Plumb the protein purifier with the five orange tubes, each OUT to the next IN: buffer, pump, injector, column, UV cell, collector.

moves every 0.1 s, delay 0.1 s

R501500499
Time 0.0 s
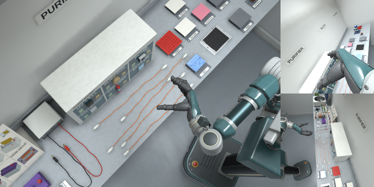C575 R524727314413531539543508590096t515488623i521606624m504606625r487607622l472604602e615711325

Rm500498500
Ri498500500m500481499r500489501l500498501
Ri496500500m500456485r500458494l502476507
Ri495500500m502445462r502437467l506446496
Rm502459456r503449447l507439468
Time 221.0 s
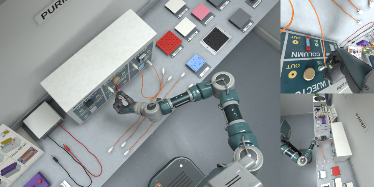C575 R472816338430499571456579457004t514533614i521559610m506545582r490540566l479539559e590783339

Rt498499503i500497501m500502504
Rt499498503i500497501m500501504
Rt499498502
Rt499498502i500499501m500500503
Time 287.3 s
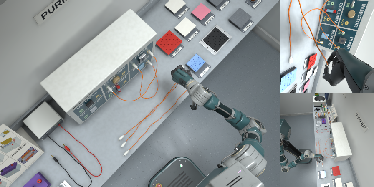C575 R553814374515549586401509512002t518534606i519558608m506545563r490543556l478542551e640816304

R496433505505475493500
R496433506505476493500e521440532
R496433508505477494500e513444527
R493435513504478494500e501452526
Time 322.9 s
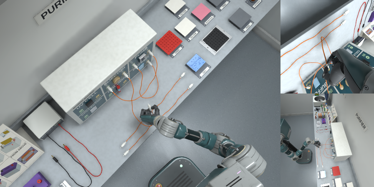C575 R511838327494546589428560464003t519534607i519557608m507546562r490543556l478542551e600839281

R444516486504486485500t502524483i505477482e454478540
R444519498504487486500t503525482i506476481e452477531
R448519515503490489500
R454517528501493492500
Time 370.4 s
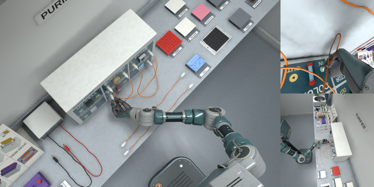C575 R469849341438508578453576455000t511539624i520550624m502559624r490541566l479539560e589823311

Ri502506500m503490500
Ri501503500m502490500
Ri500500501m500492500
Rt502506499m499497501
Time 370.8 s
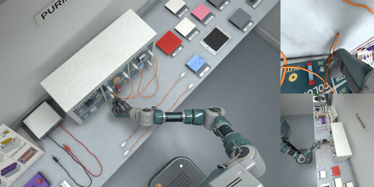C575 R469848341439508578453576456000t511537625i522555624m506545622r490541566l479539560e589822311

Ri499498500m498507503
Rt500505499i499498499m498511502
Rt500503499i499498499m497510500
Rt500503499i499497499m497510501
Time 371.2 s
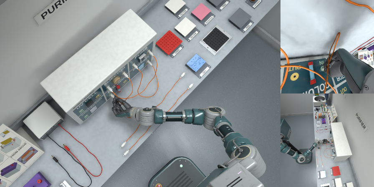C575 R469849342439508579453576456000t511539624i521554625m504548621r490541566l479539560e589823311

Rt502503499i499495498m497513504
Rt503504499i499493498m499516507
Rt505504499i500491497m502509506
R496498501t506506498i500491496m503496501
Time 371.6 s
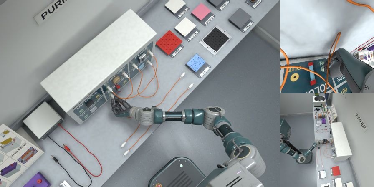C575 R469849342439508579453576456005t511538624i521552625m502564627r490541566l479539560e589823311

R495499501t507507498i500491496m502490498
R494499501
R494499502
hold
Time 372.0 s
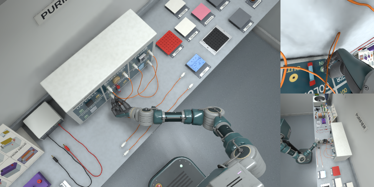C575 R469849341439508579453576456001t513537624i522551624m504554625r490541566l479539560e588823311

Rt504504500i498501500m500498499
Rt505506500i497501500
Rt506508500m500497498
Rt507509499i498498499m500496497
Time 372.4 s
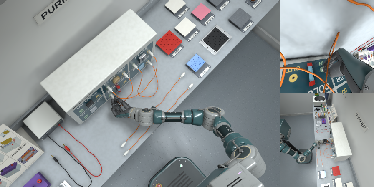C575 R469849341439508579453576456001t514539625i520555625m504554625r490541566l479539560e588823311

Rt506509498i500494498m500494496
Rt506509496i501490497m501492495
hold
Rt502499499i502494498m500503502
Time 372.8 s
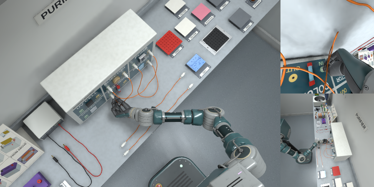C575 R468849341439508579453576456000t517539625i521555625m505547620r490541566l479539560e588823311

Rt501499499i501492497
Ri500490495
R496497504t500503499i498489495
R496496504t500506499i497490495
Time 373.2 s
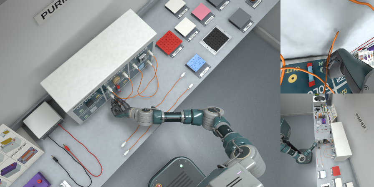C575 R468849341439508579453576456002t517535624i523552624m504552623r490541566l479539560e588823311

R495496504t500511499
R494496505
hold
Rt500507498i501501501
